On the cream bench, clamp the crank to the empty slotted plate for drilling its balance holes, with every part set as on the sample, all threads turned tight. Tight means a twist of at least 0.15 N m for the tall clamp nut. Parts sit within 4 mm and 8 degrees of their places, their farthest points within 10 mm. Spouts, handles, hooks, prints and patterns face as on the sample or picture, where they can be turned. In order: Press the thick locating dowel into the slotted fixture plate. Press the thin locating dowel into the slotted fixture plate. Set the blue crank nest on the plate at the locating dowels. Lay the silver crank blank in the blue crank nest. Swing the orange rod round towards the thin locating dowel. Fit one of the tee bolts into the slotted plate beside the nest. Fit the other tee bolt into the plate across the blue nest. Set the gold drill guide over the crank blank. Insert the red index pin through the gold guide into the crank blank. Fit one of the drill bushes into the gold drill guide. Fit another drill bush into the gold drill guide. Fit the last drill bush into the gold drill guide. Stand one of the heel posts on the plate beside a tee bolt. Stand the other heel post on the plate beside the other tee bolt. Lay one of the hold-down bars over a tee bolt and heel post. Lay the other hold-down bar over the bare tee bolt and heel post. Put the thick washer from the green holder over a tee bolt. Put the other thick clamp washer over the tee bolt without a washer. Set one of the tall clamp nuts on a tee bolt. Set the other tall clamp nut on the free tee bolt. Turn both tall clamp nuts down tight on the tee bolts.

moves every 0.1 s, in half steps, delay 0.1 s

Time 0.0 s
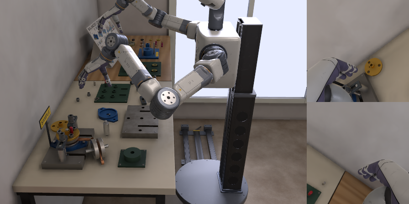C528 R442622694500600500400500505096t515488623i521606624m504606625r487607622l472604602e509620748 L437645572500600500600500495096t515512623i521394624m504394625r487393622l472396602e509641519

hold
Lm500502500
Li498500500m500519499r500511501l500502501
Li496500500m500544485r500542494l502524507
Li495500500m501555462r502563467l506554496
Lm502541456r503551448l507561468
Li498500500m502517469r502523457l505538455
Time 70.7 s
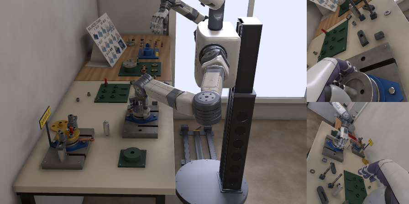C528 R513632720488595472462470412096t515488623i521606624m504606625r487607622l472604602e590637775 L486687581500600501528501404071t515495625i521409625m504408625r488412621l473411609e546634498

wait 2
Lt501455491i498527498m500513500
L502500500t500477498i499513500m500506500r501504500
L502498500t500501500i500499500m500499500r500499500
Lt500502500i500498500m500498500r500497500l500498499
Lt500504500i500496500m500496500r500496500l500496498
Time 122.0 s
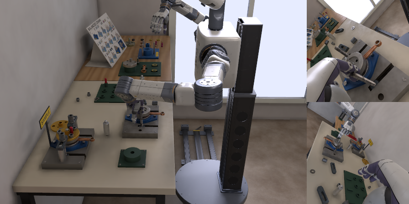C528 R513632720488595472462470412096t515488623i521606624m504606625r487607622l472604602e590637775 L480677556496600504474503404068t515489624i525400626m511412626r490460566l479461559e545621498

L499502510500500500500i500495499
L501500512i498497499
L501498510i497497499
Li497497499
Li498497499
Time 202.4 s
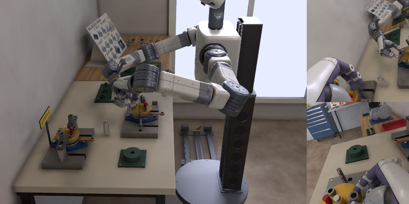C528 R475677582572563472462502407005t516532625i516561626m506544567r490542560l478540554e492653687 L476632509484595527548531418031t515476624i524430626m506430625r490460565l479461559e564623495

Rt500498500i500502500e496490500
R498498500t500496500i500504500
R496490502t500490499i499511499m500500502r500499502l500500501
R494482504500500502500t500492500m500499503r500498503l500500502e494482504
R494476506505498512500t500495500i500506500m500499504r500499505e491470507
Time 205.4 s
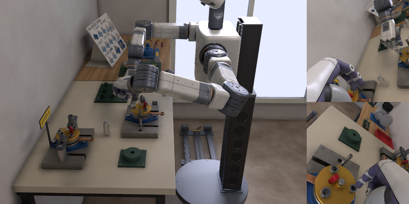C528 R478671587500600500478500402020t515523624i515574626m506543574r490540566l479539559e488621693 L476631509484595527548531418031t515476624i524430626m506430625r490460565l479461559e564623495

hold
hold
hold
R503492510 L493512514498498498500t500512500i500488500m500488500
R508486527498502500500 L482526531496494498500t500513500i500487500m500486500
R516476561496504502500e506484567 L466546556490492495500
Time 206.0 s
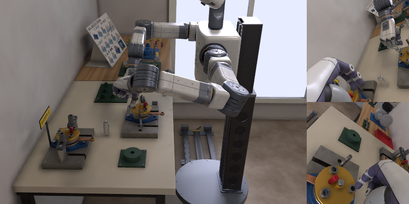C528 R478670588500600500478500402019t515523624i516571625m506543574r490540566l479539559e488620696 L475633511485595526550530418043t515482625i524424626m507424625r490460565l479461559e564623495

R524468594494504502500e513480599 L453562575488488493500t500505500
R528464616492504501500e526478624 L446572593487486491500
R530464624492504501500 L443578596487484489500
R534464627494504502500 L442578594487484491500
R534464627494504500500 L442576590487484491500
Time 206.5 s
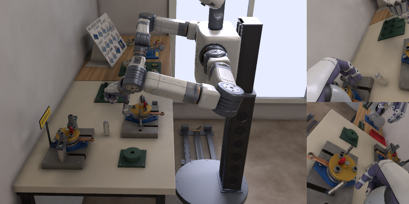C528 R485661617497600493474492404019t515523624i516571625m506543574r490540566l479539559e495616727 L461652533491599513562516423058t515490624i524417626m506416625r490460565l479461559e557625495

R534464627492504499500 L444578592487486489500e429506509
R532466626492504501500 L444578592487486489500e419506515
R532466624494504502500 L448574583489486491500e422508521
R534466625494504502500 L457566569490488493500
R534464625494504502500 L473550544494492496500
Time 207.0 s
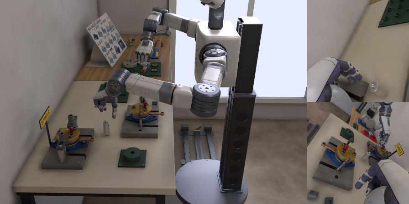C528 R493653646495599487470486406019t515523624i516571625m506543574r490540566l479539559e520617759 L449670553498600502571503430058t515490624i524417626m506416625r490460565l479461559e537627500

R534464627494504500500 L486532523
R534464627492504501500 L495514508
R534464627492504501500
R534464627494504502500
R534462629494504502500
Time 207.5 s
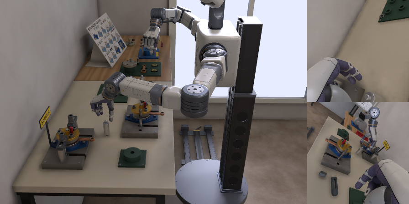C528 R503642681492598479466478408019t515523624i516571625m506543574r490540566l479539559e560622776 L446676558500600500573500431058t515490624i524417626m506416625r490460565l479461559e534628501

R534464629492504501500
R532464626492504501500e629514497
R532464622492504501500e603518491
R528466618494504502500e583518484
R522474592496504502500e553512485
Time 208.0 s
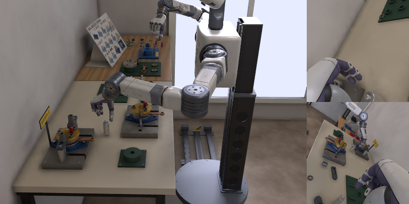C528 R510634709489596473463471411019t515523624i516571625m506543574r490540566l479539559e592626775 L446676558500600500573501431058t515490624i524417626m506416625r490460565l479461559e534629501

R514484561496502500500
R506492530
hold
hold
hold
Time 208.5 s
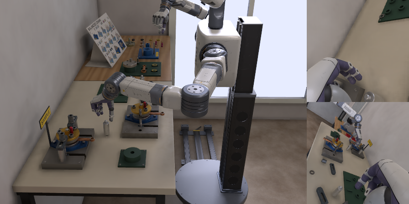C528 R513631720488595471462469413019t515523624i516571625m506543574r490540566l479539559e596627774 L446676558500600500573500431058t515490624i524417626m506416625r490460565l479461559e534628501

L500500500
L500508500t500494500i500505500m500505500
R500500500 L500520500498498498500
L500534500t500494500i500505500m500505500
L498542500t500496500i500505500m500505500
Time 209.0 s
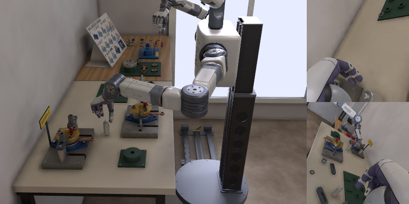C528 R513631720488595472462469413019t515523624i516571625m506543574r490540566l479539559e596627774 L446680558501600500573499432048t515484625i524422626m506421625r490460565l479461559e534629501

L500540500t500496500i500506500m500505500
L500528500t500496500i500506500m500505500
L500516500t500496500i500506500m500505500
Lt500496500i500506500m500505500
Lt500496500i500506500m500505500
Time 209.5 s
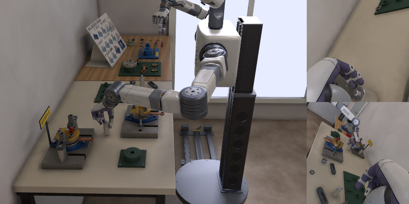C528 R513631720488595472462469413019t515523624i516571625m506543574r490540566l479539559e596627774 L446686558501600499573499432032t515478625i524432626m506430625r490460565l479461559e534631501

Lt500495500i500506500m500505500
Lt500495500i500506500m500505500
Lt500495500i500506500m500505500
Lt500495499i500507499m500505500
Lt500500499i500501499m500505500
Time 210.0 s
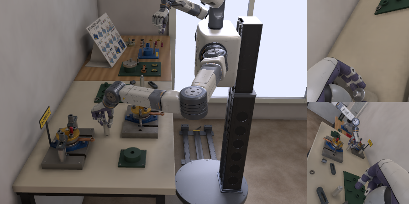C528 R513631720488595472462469413019t515523624i516571625m506543574r490540566l479539559e596627774 L446686558500600499573499432021t515474625i524439626m506436625r490460565l479461559e534631501

Lt500498499i500503499m500501500
Lt501488497i499506498m500503498r500500499l500500499
Lt502481495i498509497m500505497r500500497l500500497
Lt502481495i498509497m499506497
Lt502483496m499507497r500500497
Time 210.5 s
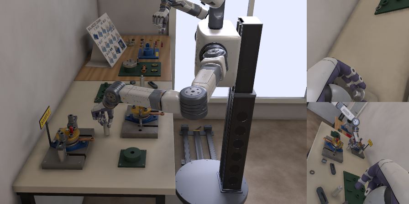C528 R513631720488595472462469413019t515523624i516571625m506543574r490540566l479539559e596627774 L446686558501600499573499432019t515472624i524440625m506437625r490460563l479461557e534631501

Lr500500497l501499498
Li498510497l501499498
Lr500500497l501499498
L500494500l500500498
L502488500r500499497l500500498
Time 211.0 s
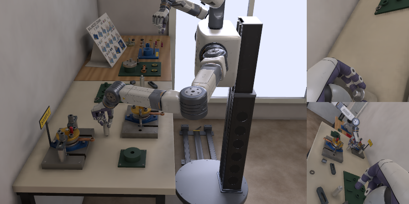C528 R513631720488595472462469413019t515523624i516571625m506543574r490540566l479539559e596627774 L446686558501600499573499432018t515472624i524439626m506438625r491460559l479460554e534631501

L516476499
L536468498l500499498
L568466499502500500500r499499499
L596472496t502482494i498511496m500508497
L613478495502500500500t503479494i498512496r499499499l500499499
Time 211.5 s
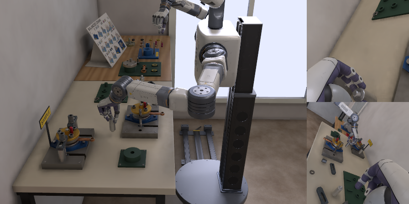C528 R513631720488595471462469413019t515523624i516571625m506543574r490540566l479539559e596627774 L459679557500600500573500432018t515472624i524440626m506438625r490458557l479459551e545628497

L612480497502500500500t503477493i498513496m500510496r500499499
L604486499r500498499
L588494498502500498500i497514495e587486494
L556502498e556496498
L530506500
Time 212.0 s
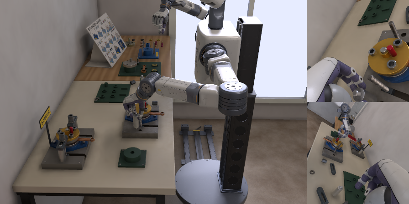C528 R513631720488595471462469413019t515523624i516571625m506543574r490540566l479539559e596627774 L483676556500600501574501432018t515471624i524440626m506438625r490457556l478458551e568623495

L510506501
hold
hold
hold
L500502500502500500500
L498506498504500498500
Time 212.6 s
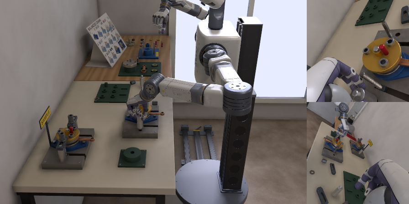C528 R513631720488595472462469413019t515523624i516571625m506543574r490540566l479539559e596627774 L484677556500600502573501432018t515471624i524440626m506438625r490457556l478458551e570623495

L498510498504500498500
L498512500
L500512500
L500510500
L500510500
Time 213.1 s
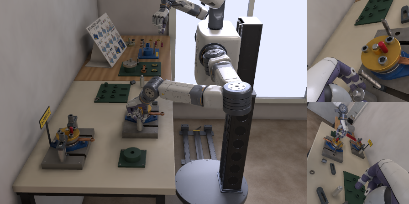C528 R513631720488595472462469413019t515523624i516571625m506543574r490540566l479539559e596627774 L484680556501600504573502432018t515471624i524440626m506438625r490457556l478458551e569623495

L500510500
L500508500
hold
L500504500
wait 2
Rt500499500i500501500
Rt499492501i501510502m499501511
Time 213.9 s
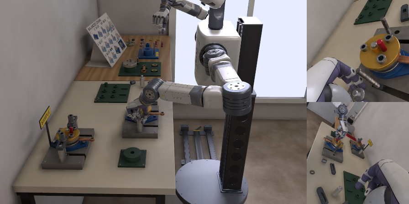C528 R513631720488595472462469413019t515523624i516571625m506543574r490540566l479539559e596627774 L484681556501600504573502432018t515471624i524440626m506438625r490457556l478458551e569623495

Rt499479502i502521502m498514534
Rt500471499i506529499m499543547
Rt501474497i505523497m500554537
Ri506514497m502548516
Rm502527502
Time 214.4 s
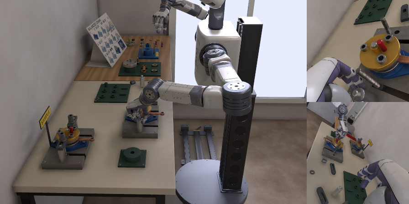C528 R513631720488595472462469413094t515490624i522604625m505595626r490540566l479539559e596627774 L484681556501600504573502432018t515471624i524440626m506438625r490457556l478458551e569623495

Rm501511499
hold
hold
R491510487502498500500t500516501i500488501m500488500 Lt502488497i499507498m500505498
R482526473506494498500 L500502500t500501500i500501500m500501500
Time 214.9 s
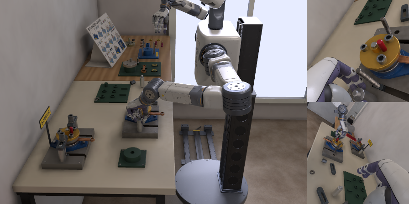C528 R513632719488595472463469412096t516492624i524603625m506603625r490540566l479539559e595627774 L484681556501600504573502432018t515472624i524440626m506438625r490457556l478458551e569623495

R467546454510488497500t499514500i500487500m500488500 Lt500502500i500498500m500498500
R454562437512484495500i500488500m500488500 Lt500504500i500496500m500496500
R445574424514482495500t500503500i500499500m500493500 Lt500509500i499486499m500489500r500501502l500501501
R443578420516482495500t501516500i500494501m500494500r500500499l500500499 L500496498i499487499m500489500r500504504l501503503
R443582416518482497500t500505500i500496500m500496500l500500501 L500480498t500504499i500492499m500494500r500501505l500501504
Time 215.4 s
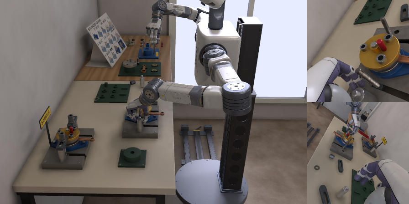C528 R501648704496598482474482405063t515509624i524589626m506587625r490540566l479539559e574624777 L484681556501600504573502432038t514480625i523428625m506428625r490458558l478459552e569623495

R444582414518480499500t501516499i499490500m500492499l500500499 L500462496t501500500r500501503l500501503
R443582416516480499500t500496500i500498499m500498500l500500501 L497446482504502504500t501498500r500499504l500501506
R445580418516482499500e366508467 L495434460506506506500i500501500
R451574429514484499500r500500501e384508460 L490426435507512509500t500499500r500499503
R462566441512486501500i500501500 L489422417509514511500r500500502
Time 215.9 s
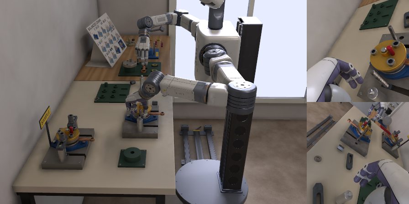C528 R486670682500600497492497400056t515511624i524583625m506583625r490540566l478539560e540626771 L482665546496600508569508428038t515480624i524427625m506426625r490458564l478461559e574622495

R476548462508492501500 L488418407511516513500
R487530481 L486414403511516513500r500501501e504512498
R494512496 L486416403511516513500r500501501
R500504500 L486418403511516511500
R500500500 L486420405513516511500r500501501
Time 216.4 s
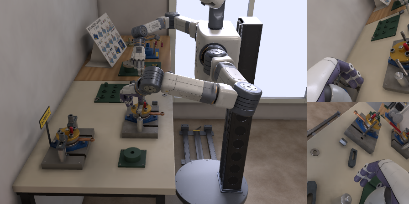C528 R484676678500600500494500400057t515511624i524583625m506583625r490540566l478539560e532628767 L479645524488598518558522422038t515480624i524427625m506427625r490459565l478461559e574624495

L486424411511516511500
L489442431508512507500
L493462455506508504500
L497484480
L498494494
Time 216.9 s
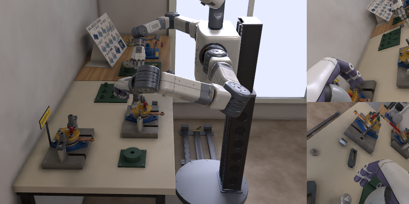C528 R484676678500600500494500400057t515511624i524583625m506583625r490540566l478539560e532628767 L476632509484595527549532419038t515480624i524427625m506427625r490460566l478461559e565624495

hold
hold
L500502500
R500508500t500506500i500494500m500495500
R502520500502498500500
R502534500m500495500
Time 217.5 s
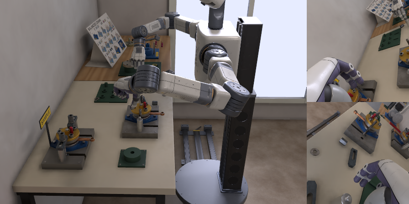C528 R484678678500600500495500400049t515515624i524579625m506579625r490540566l478539560e532628767 L476632509484595527549531419038t515480624i524427625m506427625r490460566l478461559e565624495

R500542500t500504500i500495500m500495500
R500542500t500504500i500495500m500495500
R500530500m500495500
R500516500t500504500i500496500m500495500
Rt500504500i500496500m500495500
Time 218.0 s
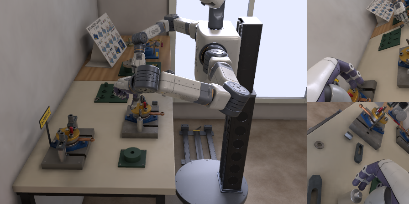C528 R484686678500600501495501400036t516521624i524572625m506571625r490540566l478539560e532632766 L476632509484595527549531419038t515480624i524427625m506427625r490460566l478461559e565624495

R500500500t499504500i500496500m500495500
Rt499504500i500496500m500495500
Rt500504500i500496500m500495500
Rt500504500i500496500m500495500
Rt500504500i500496500m500495500
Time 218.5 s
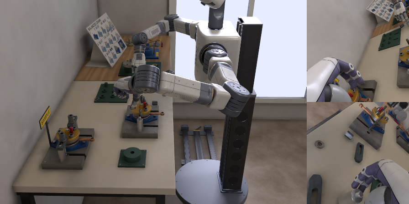C528 R484686678500600501495501400024t515526624i524566625m506564625r490540566l478539560e532632766 L476632509484595527549531419038t515480624i524427625m506427625r490460566l478461559e565624495

Rt500505500i500496500m500495500
Rt500499500i500496501m500500499
Ri500496500
Rt500507498i500499499m500496498r500500499l501500499
Rt501517496i499496498m500492498r500500497l501500497
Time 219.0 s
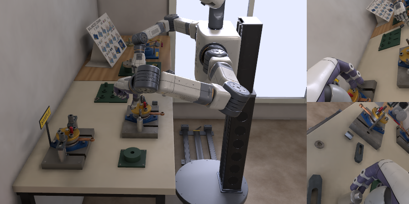C528 R484686678500600501495501400021t515526625i524562626m506562625r490540566l478539560e532632766 L476632509484595527549531419038t515480624i524427625m506427625r490460566l478461559e565624495

hold
Rt501516496i499494498m499491497r500500497l501500497
Rt501517495i499493498m499490496r500500497l501500497
Rr500500497
R500496500t502518495i499493498m500490496r500500497l500500498
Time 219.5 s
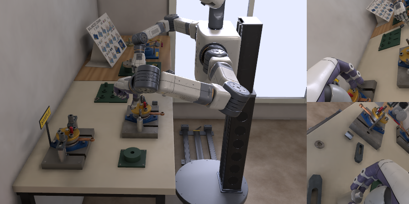C528 R484686678500600501495501400018t515529624i524563625m506562625r490540561l479539555e532632766 L476632509484595527549531419038t515480624i524427625m506427625r490460566l478461559e565624495

R500490498r500501497l500500498
R501478486500508500500i499492497l500500498
R500472470500518500500t501519494m499489495r500501497l500501498
R502472442500532500500e471480484
R502480416500546500500t501521493i498491497m499488495r500501498l500501499e452480471
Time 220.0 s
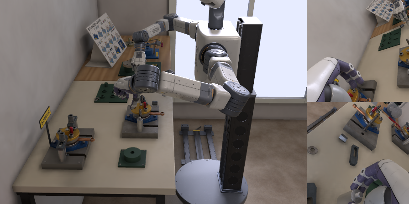C528 R484681672500600501483501402018t516529624i524562625m506562625r490541557l479540552e529629765 L476632509484595527549531419038t515480624i524427625m506427625r490460566l478461559e565624495

R503486402500554502500t501523492i498490497m500487495l500501499
R505490396500558502500r500501499e424508441
R505490394500560500500r499502499l500501499e411520420
R504488386498564500500m499487494
R502488382498568502500
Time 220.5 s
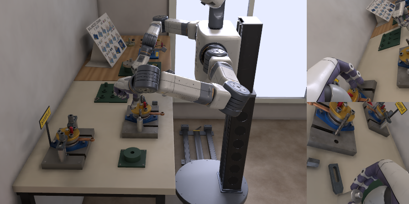C528 R485678646500600502437501422018t516529624i524562625m507562626r490543556l478542551e508630747 L476632509484595527549531419038t515480624i524427625m506427625r490460566l478461559e565624495

R502486378500570504500
R502488382500568502500
R504488386500564502500e438480319
R505492396500560502500e459474331
R504498410502552502500e480488348
